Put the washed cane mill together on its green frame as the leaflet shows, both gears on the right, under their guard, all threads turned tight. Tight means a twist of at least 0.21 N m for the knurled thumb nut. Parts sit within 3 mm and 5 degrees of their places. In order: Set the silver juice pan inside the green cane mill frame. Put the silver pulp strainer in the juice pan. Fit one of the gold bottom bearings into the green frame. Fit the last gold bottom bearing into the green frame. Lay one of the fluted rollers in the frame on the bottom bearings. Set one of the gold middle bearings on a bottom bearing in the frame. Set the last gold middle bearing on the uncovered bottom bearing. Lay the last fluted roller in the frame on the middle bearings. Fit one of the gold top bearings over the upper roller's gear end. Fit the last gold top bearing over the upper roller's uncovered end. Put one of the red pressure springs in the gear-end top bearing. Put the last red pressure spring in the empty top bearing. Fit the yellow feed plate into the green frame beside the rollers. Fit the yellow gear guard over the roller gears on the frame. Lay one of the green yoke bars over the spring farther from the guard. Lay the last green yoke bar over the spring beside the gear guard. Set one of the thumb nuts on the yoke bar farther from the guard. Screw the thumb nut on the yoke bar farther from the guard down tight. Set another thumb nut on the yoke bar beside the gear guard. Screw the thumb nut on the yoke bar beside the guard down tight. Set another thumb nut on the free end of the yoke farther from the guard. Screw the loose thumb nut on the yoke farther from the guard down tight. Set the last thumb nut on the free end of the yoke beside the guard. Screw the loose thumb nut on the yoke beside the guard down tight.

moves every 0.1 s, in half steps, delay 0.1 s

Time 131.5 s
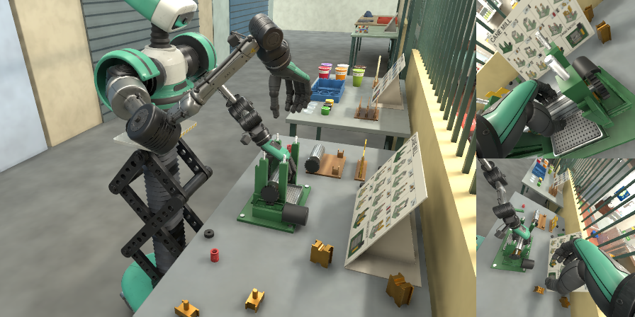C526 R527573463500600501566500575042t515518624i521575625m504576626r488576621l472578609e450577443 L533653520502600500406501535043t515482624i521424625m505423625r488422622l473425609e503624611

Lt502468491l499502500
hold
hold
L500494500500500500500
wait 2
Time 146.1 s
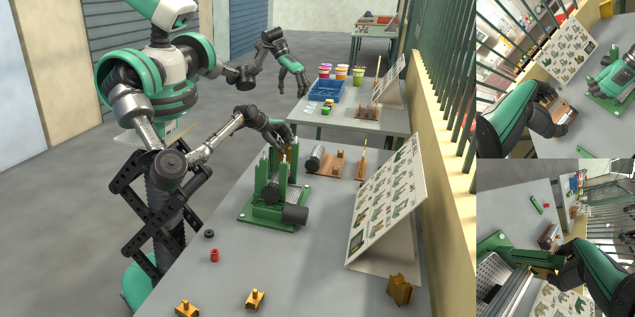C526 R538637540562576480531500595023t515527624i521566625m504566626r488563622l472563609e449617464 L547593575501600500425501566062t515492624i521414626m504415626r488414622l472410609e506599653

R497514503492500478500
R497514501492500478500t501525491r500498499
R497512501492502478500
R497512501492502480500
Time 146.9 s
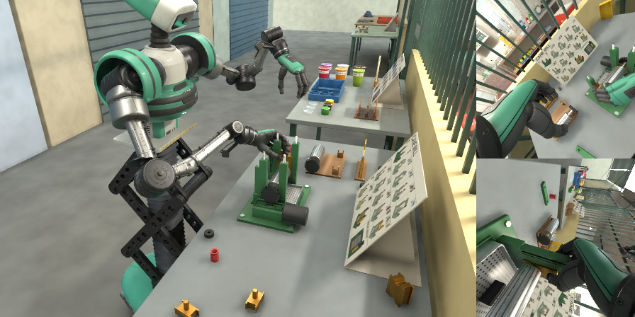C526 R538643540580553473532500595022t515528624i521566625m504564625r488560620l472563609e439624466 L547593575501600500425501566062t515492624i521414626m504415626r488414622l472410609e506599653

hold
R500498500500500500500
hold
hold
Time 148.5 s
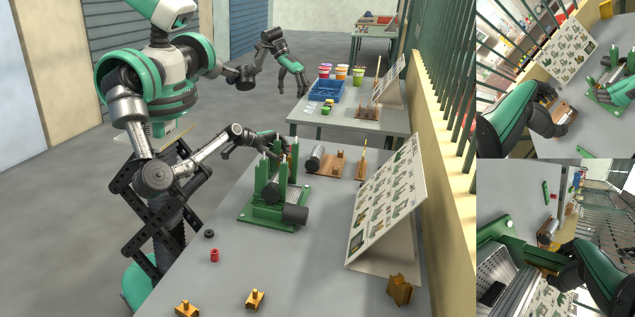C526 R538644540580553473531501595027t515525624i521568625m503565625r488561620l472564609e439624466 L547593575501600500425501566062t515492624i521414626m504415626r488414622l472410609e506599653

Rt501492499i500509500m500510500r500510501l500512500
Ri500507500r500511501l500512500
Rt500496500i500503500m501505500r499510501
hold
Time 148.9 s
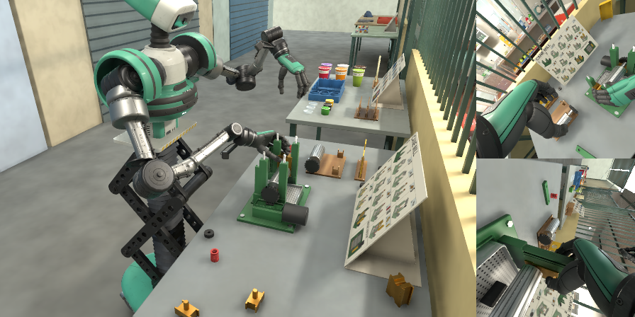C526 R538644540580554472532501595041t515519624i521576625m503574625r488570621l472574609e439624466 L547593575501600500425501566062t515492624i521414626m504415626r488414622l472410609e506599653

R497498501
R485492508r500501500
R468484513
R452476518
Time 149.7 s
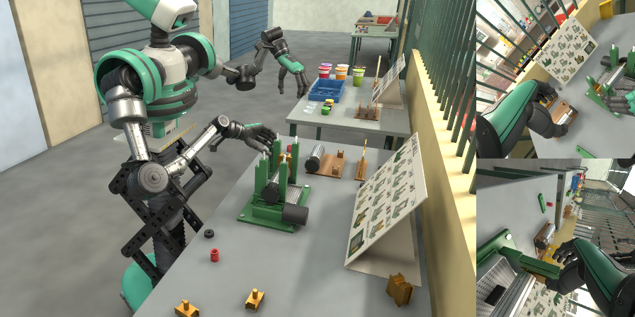C526 R524637545580554472532501595042t515518624i521575625m504575625r487576622l472578609e434626467 L547593575501600500425501566062t515492624i521414626m504415626r488414622l472410609e506599653

R462430462506526513500
R480424439508532515500
R496426423508534515500
R508432414508532513500
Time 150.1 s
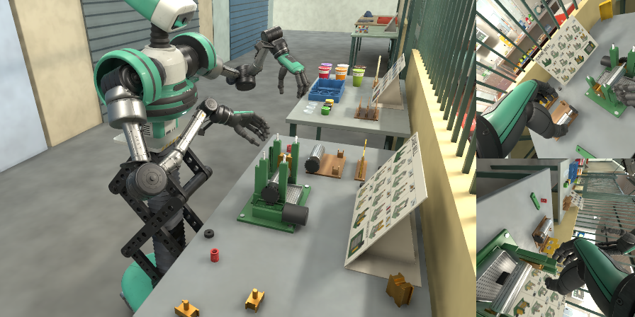C526 R517625538570560463546501589042t515518624i521575625m504575625r487576622l472578609e435626467 L547593575501600500425501566062t515492624i521414626m504415626r488414622l472410609e506599653

R510436413508530513500
R509436410509528511500
R507436410509528509500
R501436410508526509500
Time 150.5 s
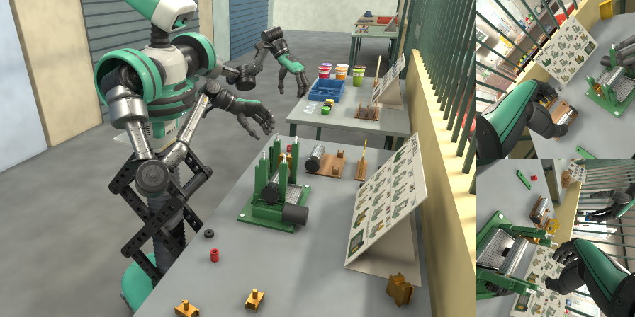C526 R518611519555569453564501577042t515518624i521575625m504575625r487576622l472578609e439622464 L547593575501600500425501566062t515492624i521414626m504415626r488414622l472410609e506599653

R494436411508524509500
R486434415508524509500
R479432417508522507500
R472432421506520506500e503446453
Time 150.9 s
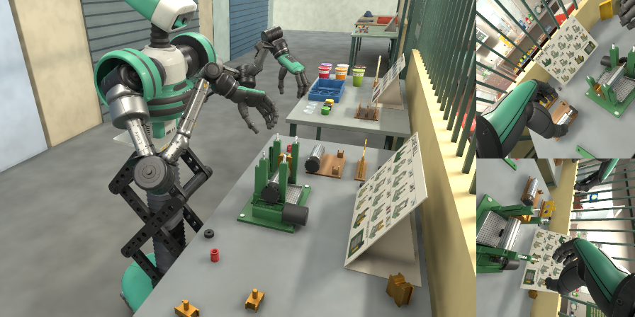C526 R516596498540576449578501562042t515518624i521575625m504575625r487576622l472578609e443615459 L547593575501600500425501566062t515492624i521414626m504415626r488414622l472410609e506599653

R464432425506518506500e485422430
R460434432505516504500e468412426
R456440441505514504500e456416435
R466454457505512504500e456432449
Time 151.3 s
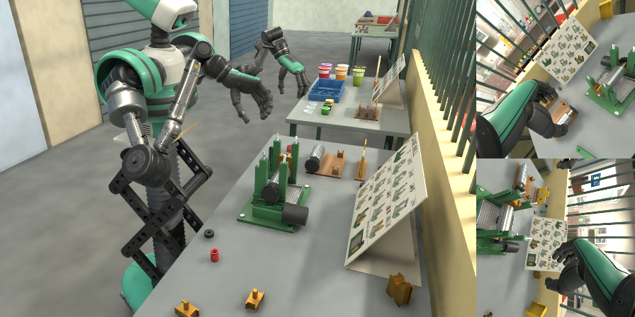C526 R508582482531579448585501553042t515518624i521575625m504575625r487576622l472578609e437598444 L547593575501600500425501566062t515492624i521414626m504415626r488414622l472410609e506599653

R478468472e466450470
R490482486502504501500e477470482
R496494494e484480491
Re487484494
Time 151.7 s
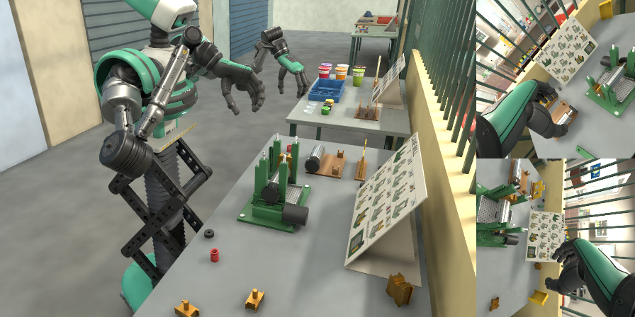C526 R503576477528581448588501548042t515518624i521575625m504575625r487576622l472578609e432591439 L547593575501600500425501566062t515492624i521414626m504415626r488414622l472410609e506599653

hold
R500498500e493490496
hold
hold
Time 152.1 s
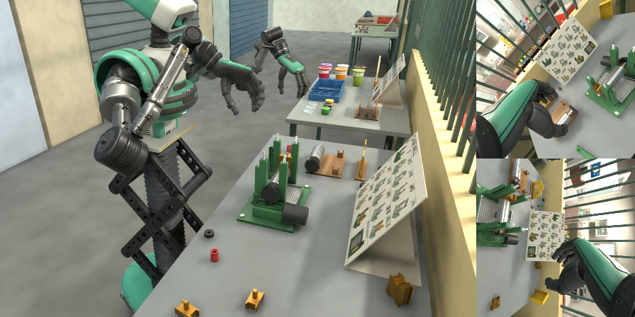C526 R503576477528581448588501548042t515518624i521575625m504575625r487576622l472578609e430589439 L547593575501600500425501566062t515492624i521414626m504415626r488414622l472410609e506599653

hold
B499499502
B497495509
B495490518
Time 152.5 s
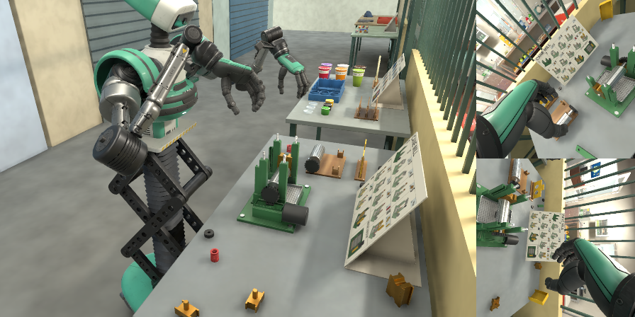C526 R504576477528581449587501549042t515518624i521575625m504575625r487576622l472578609e431588438 L546593576501600500424501565062t515492624i521414626m504415626r488414622l472410609e504599653

B492484528
B490478537
B487473546
B485469554
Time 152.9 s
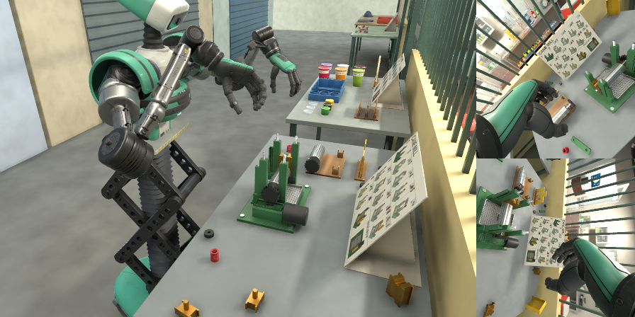C526 R505576479533581451582501557042t515518624i521575625m504575625r487576622l472578609e435588434 L539593581501600500419501558062t515492624i521414626m504415626r488414622l472410609e493599654

B484465561
B483461567
B481458573
B480455577
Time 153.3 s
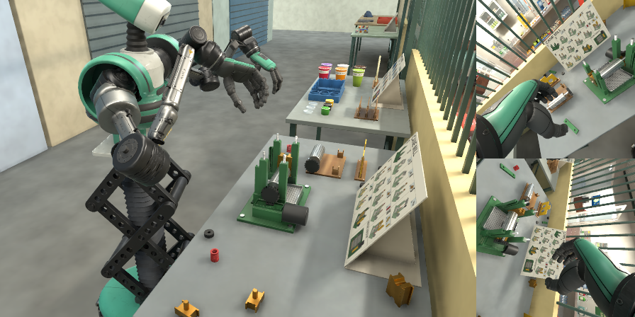C526 R507576482542581459568501573042t515518624i521575625m504575625r487576622l472578609e450588423 L518593590501600500408501540062t515492624i521414626m504415626r488414622l472410609e456599651

B479453580
B479452582
B479452583
B479452582
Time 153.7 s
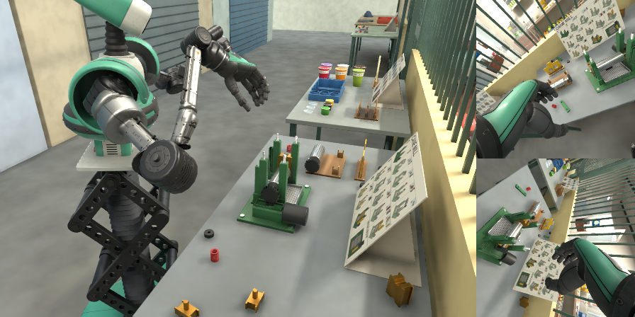C526 R509576487551581471549501587042t515518624i521575625m504575625r487576622l472578609e467588415 L494593593501600501401501516062t515492624i521414626m504415626r488414622l472410609e418599638

L504500499499500502500 B479453580
B480455577
B481458573
B482461567
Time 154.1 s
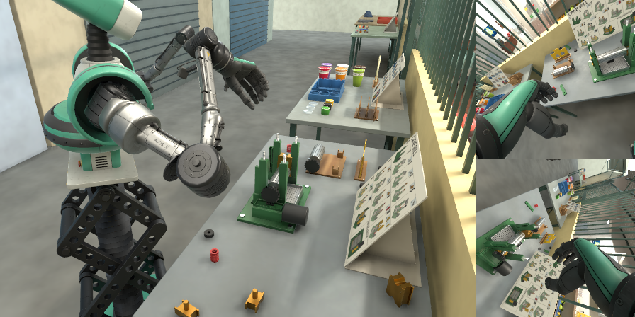C526 R510576491556581482530501595042t515518624i521575625m504575625r487576622l472578609e481588413 L473593592500600500400500496062t515492624i521414626m504415626r488414622l472410609e394599623

B484464561
B486468554
B487474546
B489479537
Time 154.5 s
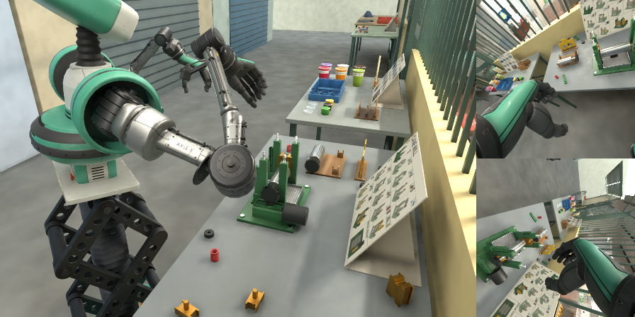C526 R510576494558581492513501599042t515518624i521575625m504575625r487576622l472578609e496588413 L456593587500600500402500479062t515492624i521414626m504415626r488414622l472410609e372599603

B492484528
B495489519
hold
hold
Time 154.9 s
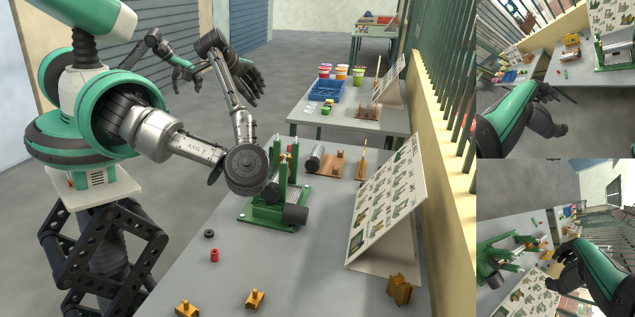C526 R509576496558581496505501600042t515518624i521575625m504575625r487576622l472578609e503588414 L449593585500600500404500471062t515492624i521414626m504415626r488414622l472410609e362599592

hold
L497500503
hold
hold
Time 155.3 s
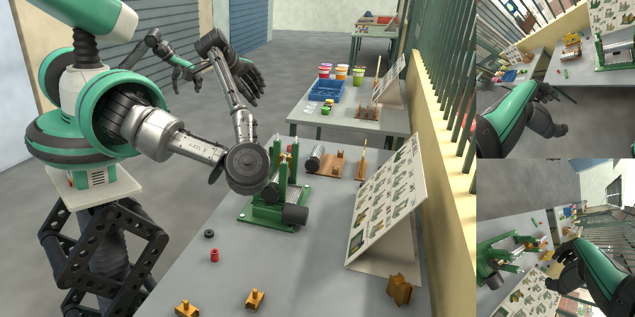C526 R509576496558581496505501600042t515518624i521575625m504575625r487576622l472578609e503588414 L449593585500600500404500471062t515492624i521414626m504415626r488414622l472410609e362599592

hold
R500500500
hold
hold
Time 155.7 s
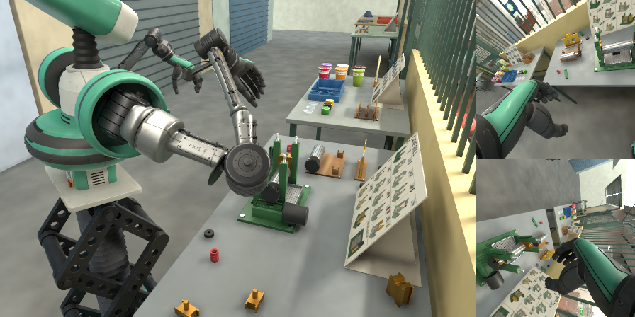C526 R510576496558581496506501600042t515518624i521575625m504575625r487576622l472578609e503589413 L449593585500600500404500471062t515492624i521414626m504415626r488414622l472410609e362599592

R512510489501506503500t500499500i500501500m500501500r500501500l500501500
R527520475501510504500
R544534458501518509500
R554544444502522513500
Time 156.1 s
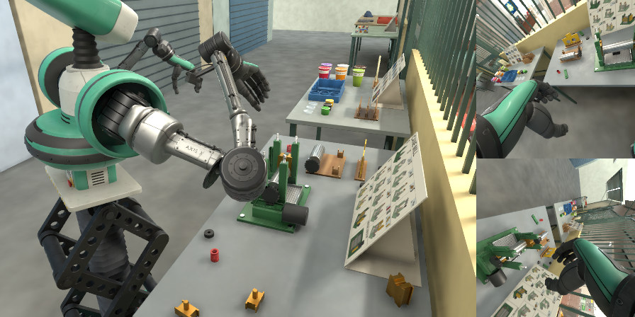C526 R513579493556582494511501599043t515517624i521576625m504576625r487577622l472578609e501589409 L449593585500600500404500471062t515492624i521414626m504415626r488414622l472410609e362599592

R558550435502526513500e448506422
R559552431503526511500e445522437
R558552427504528512500e444546458
R557552424504528514500e448566480
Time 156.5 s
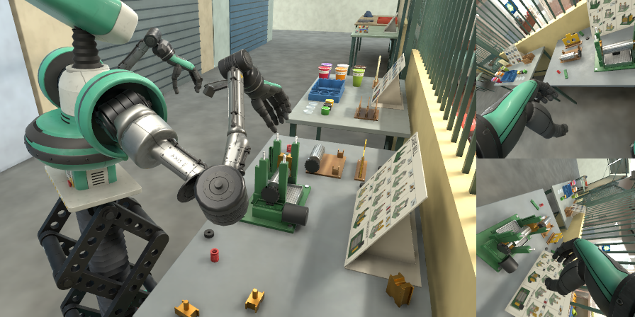C526 R527592476544588485531500595044t515517624i521576625m504576625r487577622l472578609e488595392 L449593585500600500404500471062t515492624i521414626m504415626r488414622l472410609e362599592

R556552422504526512500e448566491
R554554421503526511500e448558493
R553554418504526512500
R550550420505526510500
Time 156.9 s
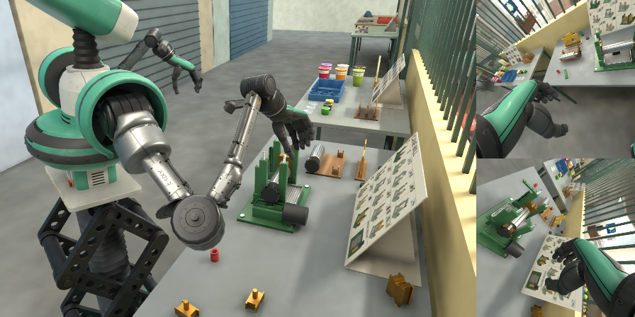C526 R538603460533593482549500587044t515517624i521576625m504576625r487577622l472578609e477608391 L449593585500600500404500471062t515492624i521414626m504415626r488414622l472410609e362598592

R550554420505526510500
R554554421505526510500
R555554423507526511500
R555554423508526509500
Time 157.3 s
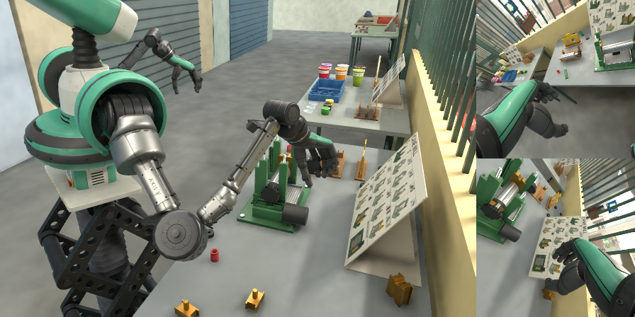C526 R548613444523595481563501578044t515517624i521576625m504576625r487577622l472578609e471613390 L449593585500600500404500471062t515492624i521414626m504415626r488414622l472410609e362599592

R557554424508526509500
R558554427508526509500
R561556432510526508500
R563558437510526508500
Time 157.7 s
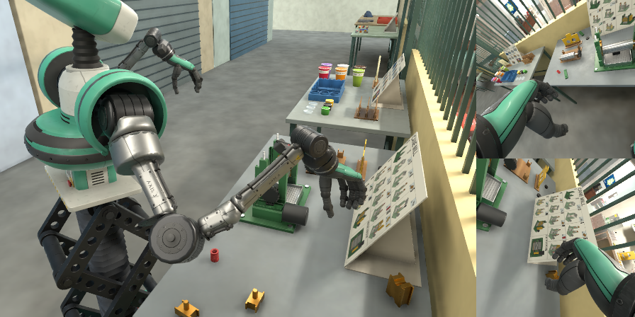C526 R560625428512598484577501564044t515517624i521576625m504576625r487577622l472578609e468615391 L449593585500600500404500471062t515492624i521414626m504415626r488414622l472410609e362599592

R570558443511526506500
R575558447511526506500
R578560456511526506500
R582560464511526504500
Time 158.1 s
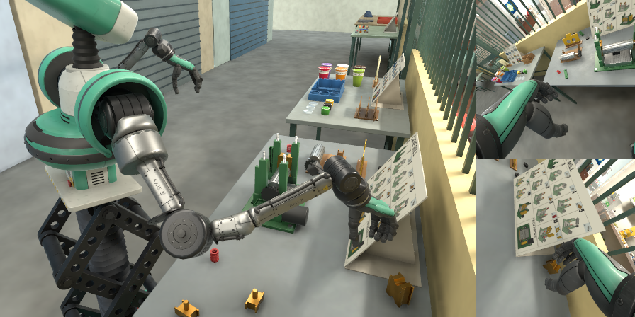C526 R575638416504599491587501548044t515517624i521576625m504576625r487577622l472578609e473614394 L449593585500600500404500471062t515492624i521414626m504415626r488414622l472410609e362599592

R583556477509524503500
R578550488510522501500
R561536495506516500500
R542524501504510499500
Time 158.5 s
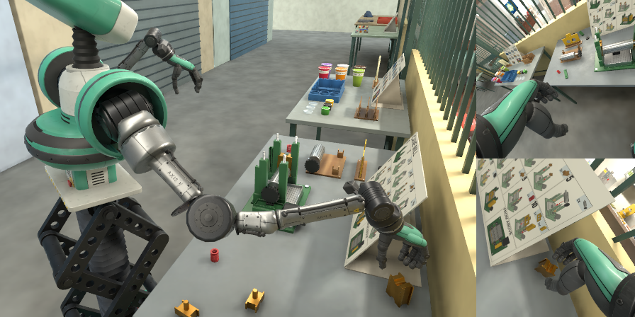C526 R591650411499600498594502533044t515517624i521576625m504576625r487577622l472578609e485610402 L449593585500600500404500471062t515492624i521414626m504415626r488414622l472410609e362599592

R522510503
R509502503501502498500
hold
hold
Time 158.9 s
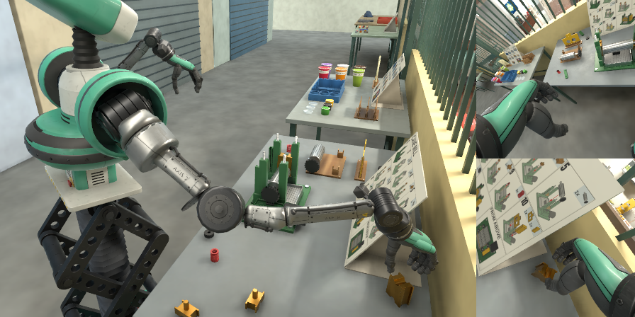C526 R595652411499600500596501530044t515517624i521576625m504576625r487577622l472578609e490607406 L449593585500600500404500471062t515492624i521414626m504415626r488414622l472410609e362599592

hold
R504520501501502498500
R506540500
R506548500500502500500
R506546502
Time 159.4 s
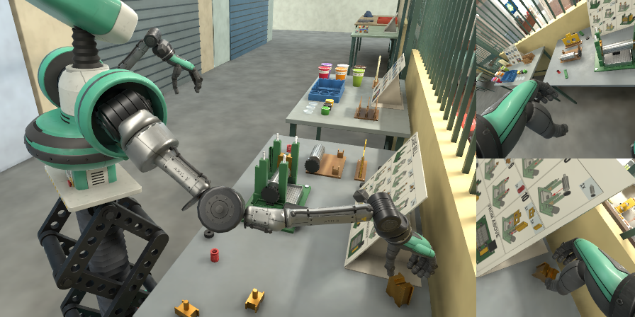C526 R596656411500600500596500529044t515517624i521576625m504576625r487577622l472578609e490608407 L449593585500600500404500471062t515492624i521414626m504415626r488414622l472410609e362599592

R504542501
R502534501
R500520500
hold
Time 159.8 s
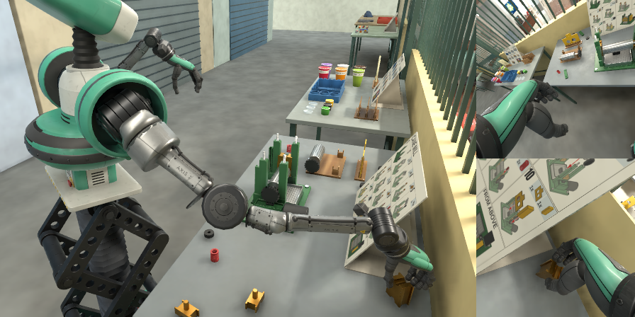C526 R597665411499600500596501528044t515517624i521576625m504576625r487577622l472578609e492608411 L449593585500600500404500471062t515492624i521414626m504415626r488414622l472410609e362599592

hold
Rt500503500i500498500m500497500r500497500l500497500
Rt500509500i500493500m500492500r500491500l500491500
Rt500512500i500489500m500488500r500488500l500487500
Rt500511500i500489500m500488500r500489500l500489500
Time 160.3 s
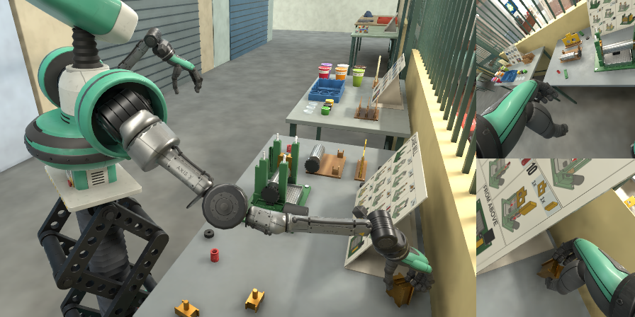C526 R597666411500600500596500528034t515522624i521572625m504571625r487571622l472573609e492608411 L449593585500600500404500471062t515492624i521414626m504415626r488414622l472410609e362599592

Rt500498500i500494501m500495500r500495500l501495500
Rt500505499i500499500r500496500l501497500
Rt501518495i500494498m500496498r500498499
Rt503530490i499489496m500494497r500496499
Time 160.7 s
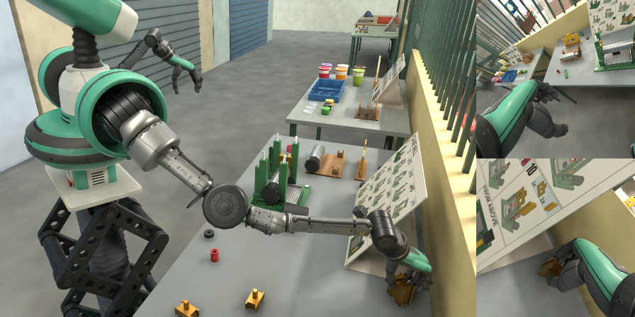C526 R597666411500600500596500528025t515525625i521566625m504565626r487564622l473564609e492608411 L449593585500600500404500471062t515492624i521414626m504415626r488414622l472410609e362599592

Rt503532488i499486495m500492496r501495498
Rt503532488i499484495m500490496
Rt502530488i500483494l500498500
hold
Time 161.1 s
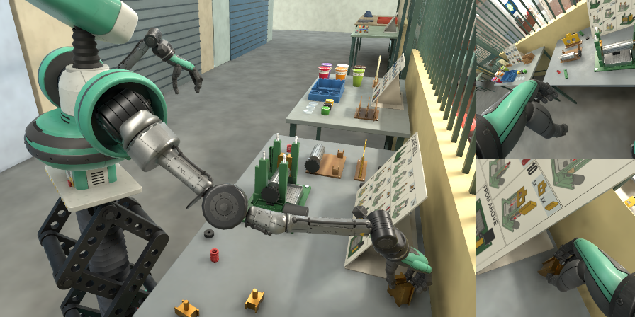C526 R597666411500600500596500528023t516528624i521566625m504565625r488563622l473562609e492608411 L449593585500600500404500471062t515492624i521414626m504415626r488414622l472410609e362599592

Rt501530489r500496499
hold
Rt501528490i499484495
hold
R500498500t500528490i500485495m501491497
Rt500527490
hold
Rt500527491
hold
R497488501
R496470501
R479452499501492498500t499526491i499486496m500492497
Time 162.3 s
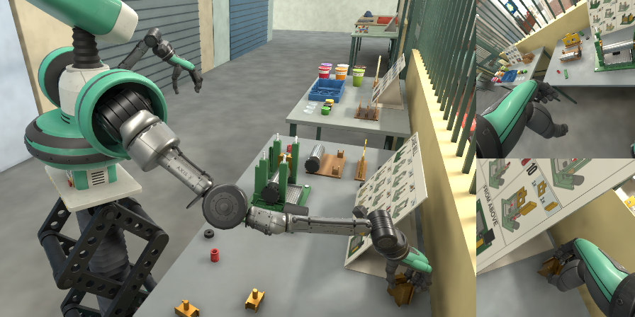C526 R597666411499600500596501528023t516527625i522566625m504565626r487563622l473561609e492609411 L449593585500600500404500471062t515492624i521414626m504415626r488414622l472410609e362599592

R449442500501478496500
R423436508501468496500t499525491i499487496
R413430521501460496500
R413430539503456497500
